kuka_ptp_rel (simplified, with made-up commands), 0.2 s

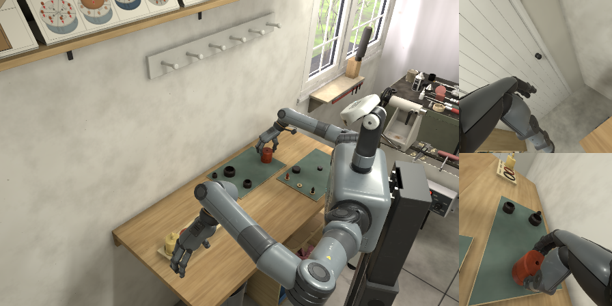R joints -13 59 22 83 90 -70 -57, 416 -608 950, 1 -1 -100, 86 51 0, 51, tips 17 13 123, 27 81 125, 6 80 125, -14 43 56. L joints 76 96 -59 113 -108 97 -92, 507 339 1230, 0 -1 -100, -56 -83 0, 96, tips 17 13 122, 29 -106 123, 6 -107 125, -18 -107 121. Torso joints 774. Camera 237 1042 2169, 18 -78 -60, -97 -24 2

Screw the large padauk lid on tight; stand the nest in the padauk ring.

R: PTP_REL {A1 0.18, A2 0.01, A3 -0.12, A4 -0.17, A5 -0.04, A6 -0.02, A7 -0.03}
R: GRIP(35.8)
L: PTP_REL {A1 0.01, A2 -0.17, A3 -0.03, A4 -0.14, A5 -0.08, A6 0.04, A7 -0.02}
